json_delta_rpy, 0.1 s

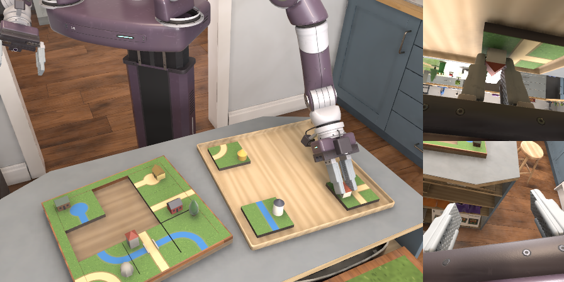R 287 -176 211, 70 51 -50, 71 -56 43, 94. L 257 694 36, 53 46 -71, -65 76 0, 23. Base. Camera 993 633 688, -74 -28 -61, -35 94 0

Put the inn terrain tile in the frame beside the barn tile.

{"left": {"position": {"x": -0.1, "y": -0.2, "z": 2.2}, "grip": 0.00}}
